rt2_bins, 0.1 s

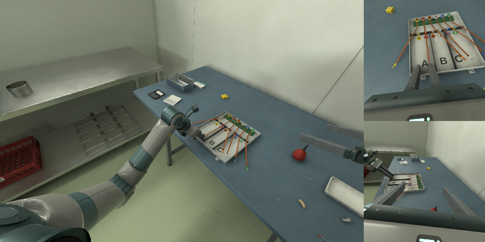R 627 -323 215, 69 60 -40, 64 -77 -5, 128. L 672 97 22, 51 -35 -79, -57 -82 1, 26. Camera 133 23 609, 70 22 -68, 30 -95 0

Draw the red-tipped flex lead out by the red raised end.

0 128 128 128 128 128 128 0 126 125 130 128 128 128 204
